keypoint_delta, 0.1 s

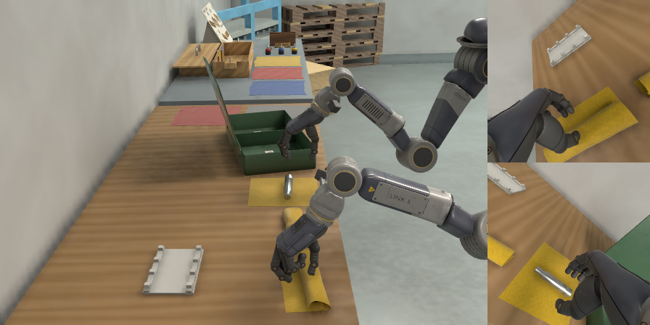R 137 591 1460, 1 100 0, -100 1 6, 50, tips 15 14 124, 21 79 126, 4 79 125, -12 80 122, -28 81 109. L 94 664 994, 15 99 1, 99 -15 7, 33, tips 16 -24 124, 24 -72 126, 6 -73 125, -10 -40 66, -22 -39 60. Base. Camera 1542, -1 38 92, 100 4 0

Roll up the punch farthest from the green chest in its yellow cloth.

R500500500505500500496500500t500500500i500500500m500500500r500500500l501500500 L507497502494500498502498500t501500500i500499500m500499501r500500500l500500500 B500500500
